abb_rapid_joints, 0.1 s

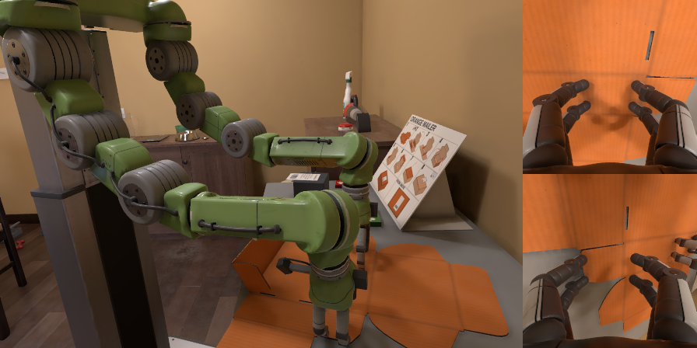R joints 9 27 19 49 164 121 44, 607 -173 834, 1 43 -90, 3 90 43, 61, tips 18 -40 146, 18 38 147, -18 38 147, -18 -42 147. L joints -14 31 21 41 37 -113 -40, 613 64 818, 1 0 -100, 3 100 0, 59, tips 19 38 146, 18 -38 146, -18 -38 147, -18 38 147. Torso joints 719. Base. Camera 686 -691 1255, -36 89 -29, 93 35 -7
T_ROB_R: MoveAbsJ [8.9,27.3,19.4,48.8,163.7,121.4,44.2], vmax, fine, tool0;
T_ROB_R: g_MoveTo 61.2;
T_ROB_R: Set_thumb [18.5,-39.5,146.4];
T_ROB_R: Set_index [18.4,37.6,146.5];
T_ROB_R: Set_middle [-18.4,37.9,146.7];
T_ROB_R: Set_ring [-18.4,-42.4,146.8];
T_ROB_L: MoveAbsJ [-14.0,31.0,21.4,40.8,37.3,-113.4,-40.5], vmax, fine, tool0;
T_ROB_L: g_MoveTo 59.2;
T_ROB_L: Set_thumb [18.8,37.6,146.1];
T_ROB_L: Set_index [18.4,-37.7,146.3];
T_ROB_L: Set_middle [-18.4,-37.9,146.6];
T_ROB_L: Set_ring [-18.4,38.0,146.6];
Set_torso [718.8];
Set_base [0.0,0.0,0.0];

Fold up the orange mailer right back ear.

T_ROB_R: MoveAbsJ [8.5,27.5,20.5,49.0,163.0,123.7,43.8], vmax, fine, tool0;
T_ROB_R: g_MoveTo 52.2;
T_ROB_R: Set_thumb [18.5,-34.0,146.0];
T_ROB_R: Set_index [18.4,30.6,146.0];
T_ROB_R: Set_middle [-18.4,30.4,146.2];
T_ROB_R: Set_ring [-18.4,-34.9,146.3];
T_ROB_L: MoveAbsJ [-14.0,32.2,19.2,39.5,36.0,-110.8,-41.7], vmax, fine, tool0;
T_ROB_L: g_MoveTo 63.2;
T_ROB_L: Set_thumb [19.0,37.5,146.0];
T_ROB_L: Set_index [18.4,-41.7,147.8];
T_ROB_L: Set_middle [-18.4,-40.5,147.5];
T_ROB_L: Set_ring [-18.4,36.6,147.9];
Set_torso [717.9];
